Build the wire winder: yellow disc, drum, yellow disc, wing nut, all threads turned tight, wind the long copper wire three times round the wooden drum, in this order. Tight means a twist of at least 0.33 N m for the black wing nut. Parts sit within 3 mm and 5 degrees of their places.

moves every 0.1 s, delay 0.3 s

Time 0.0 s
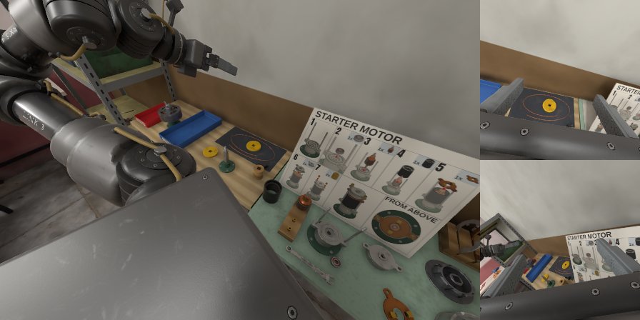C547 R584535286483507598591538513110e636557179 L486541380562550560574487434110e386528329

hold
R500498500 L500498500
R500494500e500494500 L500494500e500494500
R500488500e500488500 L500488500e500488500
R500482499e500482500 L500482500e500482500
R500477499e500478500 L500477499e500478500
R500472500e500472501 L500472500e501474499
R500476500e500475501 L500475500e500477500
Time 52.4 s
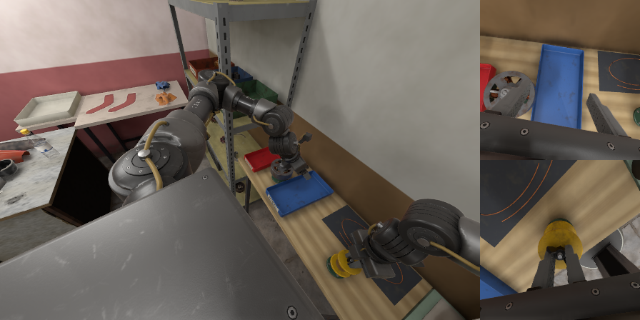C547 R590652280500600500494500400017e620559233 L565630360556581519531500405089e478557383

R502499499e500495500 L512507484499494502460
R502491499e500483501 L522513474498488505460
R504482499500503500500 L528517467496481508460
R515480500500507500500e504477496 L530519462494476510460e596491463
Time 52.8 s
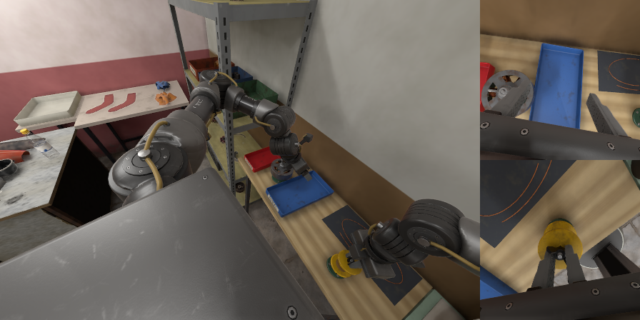C547 R591652280500600500493500400024e620559233 L567632357554582520535499406082e484557382

R529484501500512500472 L530518462493472511460e594480451
R541500502500519501500 L528518464492470511472e583477446
R546517502500525501500 L527518467491470510500e567481446
R548530502500529501500 L526519468490470508500e551498452
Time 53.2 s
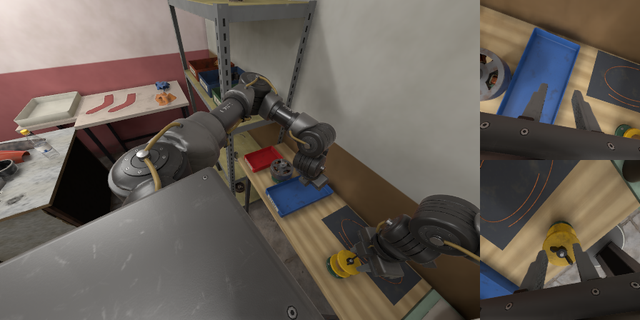C547 R594646280500600500487500401040e620553232 L577639345539588526557499418032e509556374

R545535504501530501500 L525519469489470507500e539511459
R539539503501527500500 L523521469488470506500
R533540502501523500500 L524520470487470505500
R521535501500516500500 L525524468487470503500
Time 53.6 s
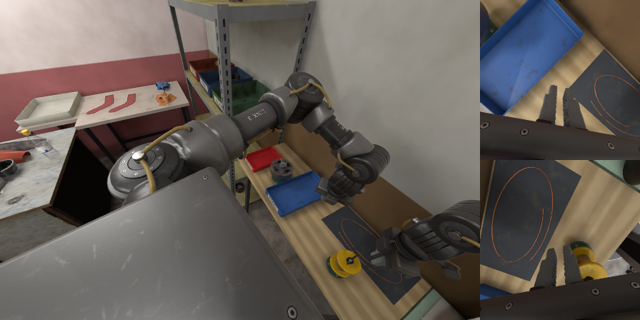C547 R612653282499600500453500412012e623556229 L588646332516595526586499449011e537550353

R512526501500510499500 L526526467487471502500
R504513501 L525531468488474501500
L523533471490477499500
R499500500501500500500 L517531479493483498500
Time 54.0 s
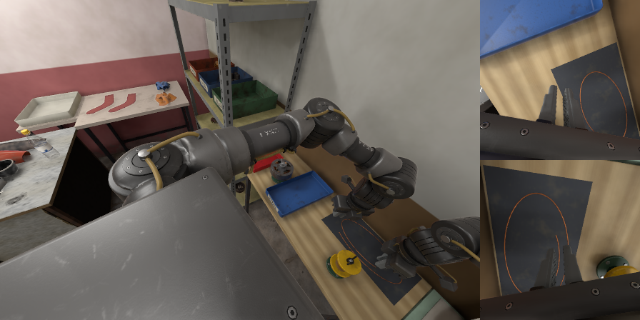C547 R624668282498600501430499429012e621568228 L598656319501599512599500489011e548560339

R499500500 L510523488496490499500
L505513497498495499500
hold
hold
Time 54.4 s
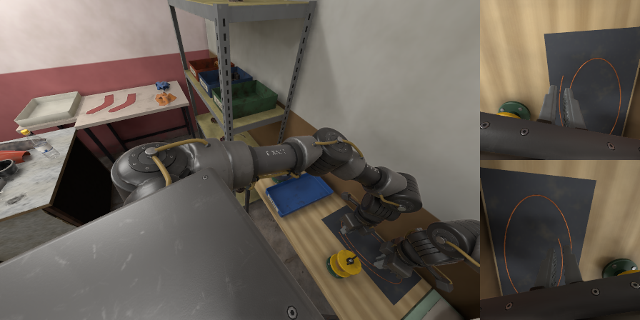C547 R625670282499600502429500430012e621571229 L606668309500600499598500518011e553572326

hold
hold
hold
R499507501 L500506500
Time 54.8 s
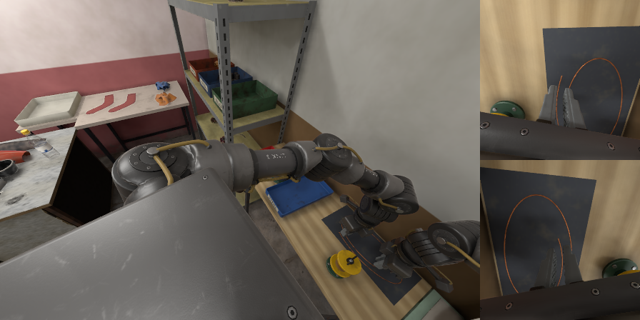C547 R625670282499600502429500430012e621571228 L607670308500600498598500521011e554575323

R498513502499501500500 L499513500500501500500
R498517502 L499517500
R500515501 L499516501
R500513500 L500513500
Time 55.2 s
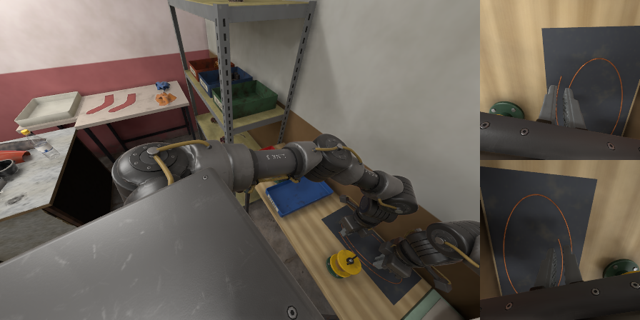C547 R625672283499600502429500430012e621571229 L607672309501600498598500520011e553576323

R499510500 L500509500
L500505500
hold
R500502500
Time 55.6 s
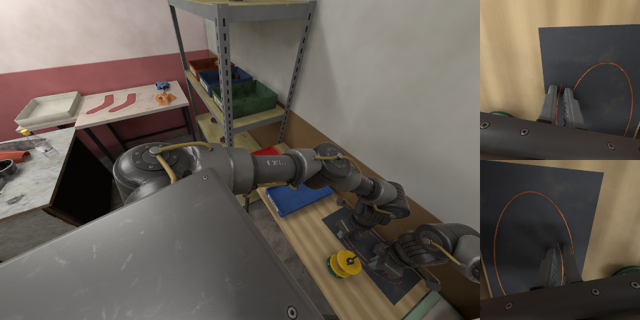C547 R624678283499600501428500431012e618576231 L607678309500600498598500520011e553580320

R500502500500500500488 L499502500500500500489
hold
hold
hold
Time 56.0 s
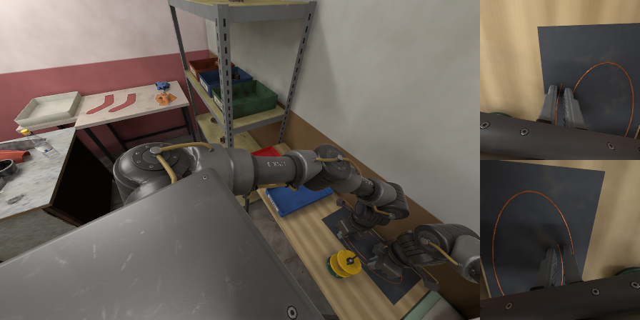C547 R625678283499600501428500431012e618577231 L607678309501600498598500520011e554581320

hold
hold
hold
hold
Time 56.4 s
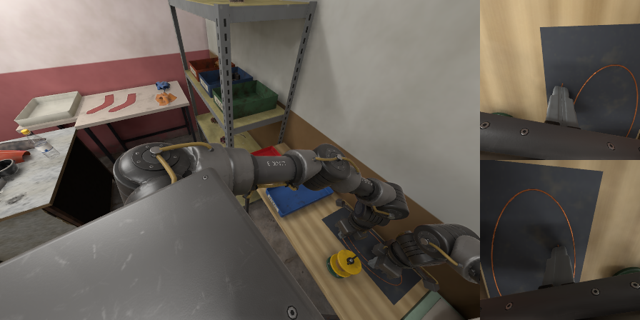C547 R625678283499600501428500431000e618577231 L607678309500600498598500520000e554581320

R501497501
R501491501501500499500 L502501501
R501481501502500496500 L502497501
R500472500503500493500e513477487 L501489501
R498461499505500488500e515470485 L497472499
R494452498506500486500e514466485 L494457499
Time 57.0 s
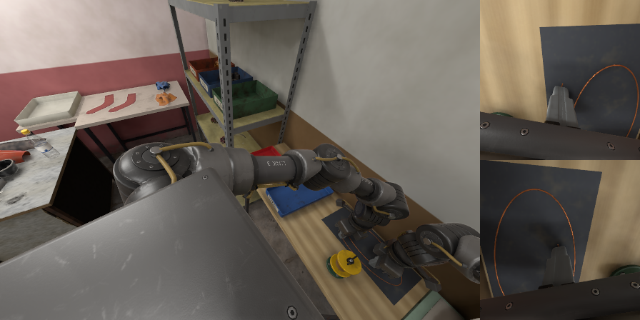C547 R624675283501600502428502431000e619574229 L607678309500600498598500520000e553580320

R490448498505500489500e510465490 L492449500500500499500
R487450498 L489450499501500498500e495460527
R483453497500500499500 L484452499502499496500e488461532
R478455496e498460503 L479455498503499493500e484460533
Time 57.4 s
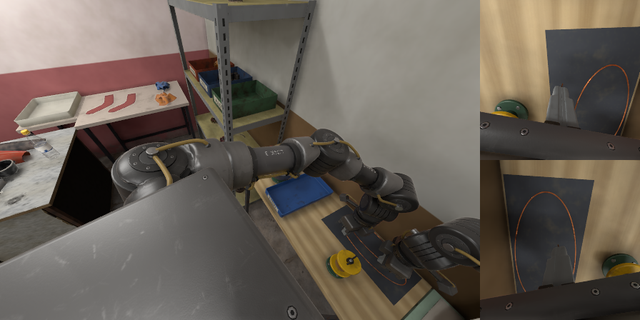C547 R623659283516598509430518431000e624565225 L605666308501600498598500520000e552574326

R469461494e495460507 L471461497504499490500e481464534
R461466493500499500500e490458512 L464465496504500489500e479467528
R455477491e487467516 L457474495503499492500e482470522
R452484490e482469520 L455482495501499496500e487475516
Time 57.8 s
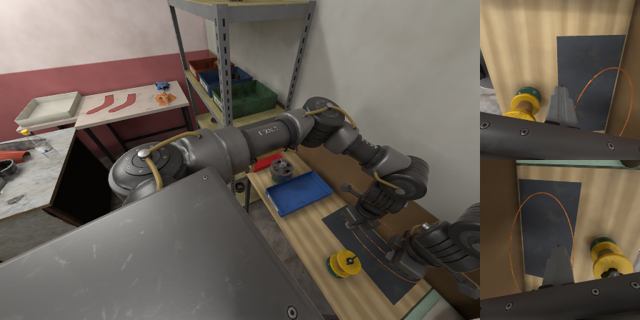C547 R615641281519598510430521432000e625550224 L598647308509600501597491520000e548559339

R451493490e480479524 L454490494e489482512
R451498490499499501500 L454496495500499501500e491481508
R456501491 L458500495e495486504
R462501492e480494524 L464502496e496493502
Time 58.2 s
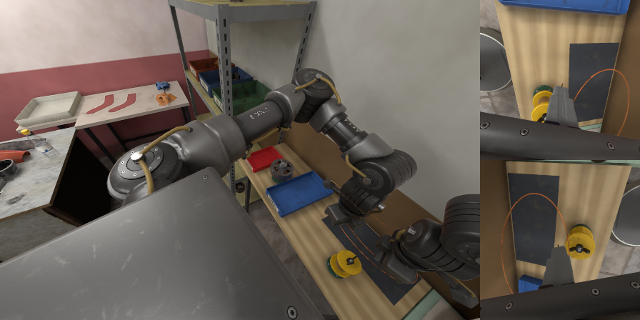C547 R598632278519598511431521431000e621536230 L582637306519598505596480521000e541546349

R471502494e479489521 L473503496
R481502496e483490515 L482502498
R491501498e492496507 L491501499
R497501499e498501502 L497501500500500500500
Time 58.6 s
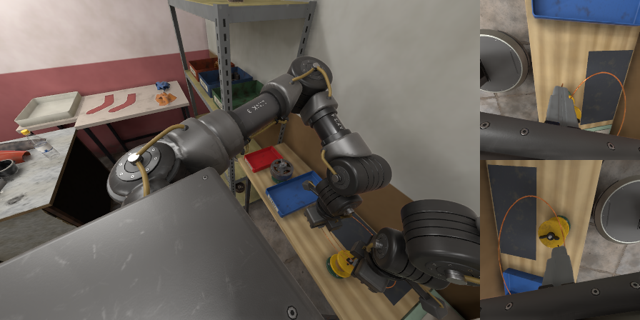C547 R581632274518598510431521430000e612532239 L566637304519598506596480522000e538541351

hold
hold
hold
hold
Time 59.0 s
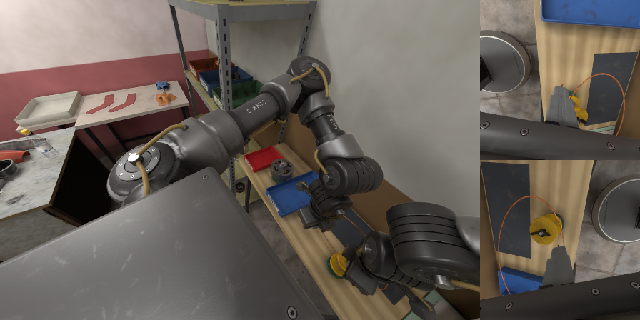C547 R577632273518598510431520430000e608530243 L563637304519598506596480522000e538541352

hold
hold
R500508500 L501509499
R500518500 L500519499
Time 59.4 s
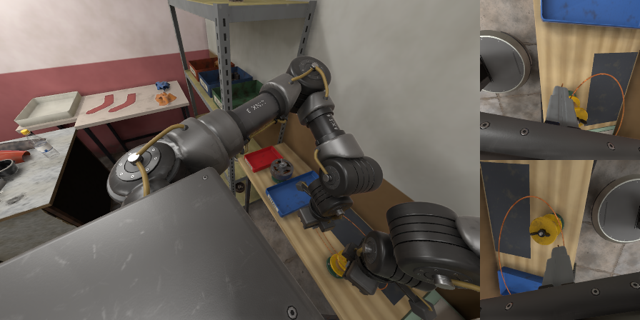C547 R577632273518598510431520430000e608530243 L563637304519598506596480522000e538541352

R500530500501499500500 L500531500
R500538500 L500538501499500499500
R499542500501499500500 L500543501499500498500
R499540500 L499542501499500498500
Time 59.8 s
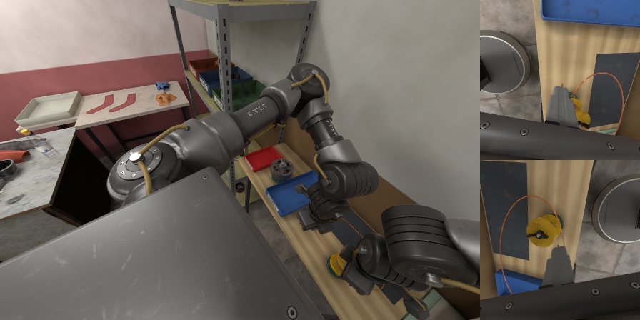C547 R577637274518598510431520430000e609533244 L563642304519598506596480522000e538545352

R499532500501499500500 L499534500498500498500
R499524500e500520501 L499525501e493521504
R498515501500498500500e498511502 L498515503499499499500e496508502
R497508501 L497509506498499499500e490506508
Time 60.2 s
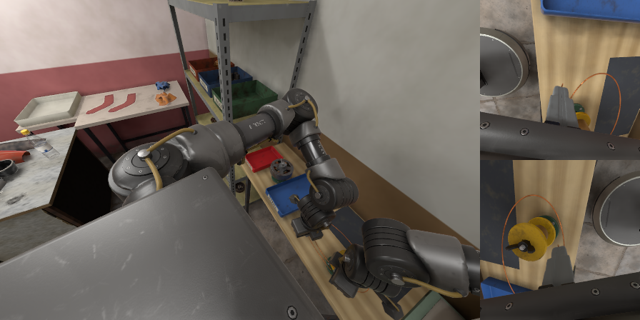C547 R577653273518598511432521430000e609548246 L562659304520598504595479522000e537560353

R496504502499497500500 L494505512497499500500e482505516
R494502503498496499500 L492503518497498501500
R493502505498495499500 L491502523497498501500
R492501505498494499500 L492502525497497501500
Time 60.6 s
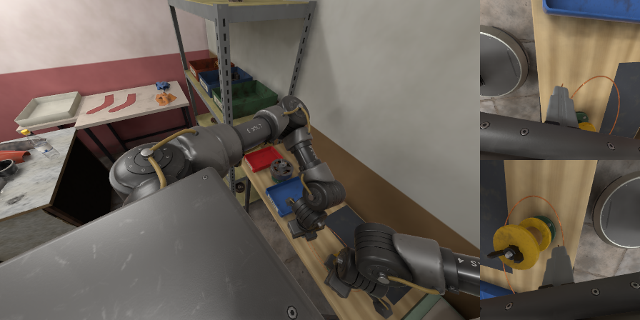C547 R576659274518598512433521428000e608554247 L562665306522598502595478523000e534566355

R493501504497494499500 L494502525497497501500
R494500503497493498500e493506506 L496501523496497501500
R496500500498491498500e500510500 L499500520496497501500
R497500497498488499500 L501500517496497502500
